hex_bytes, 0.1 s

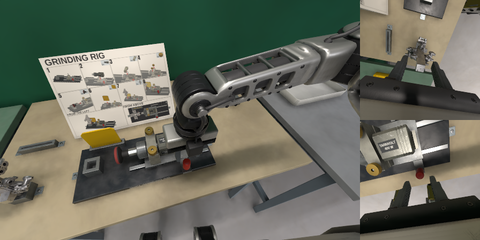R 21 363 183, 0 100 0, 97 0 26, 44. L -455 242 129, 1 100 1, 26 0 -97, 55. Base. Head -5 50. Camera 498, 0 77 64, 100 0 0

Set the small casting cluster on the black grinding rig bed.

80080080080080080099778D808825800800800811800800800800800
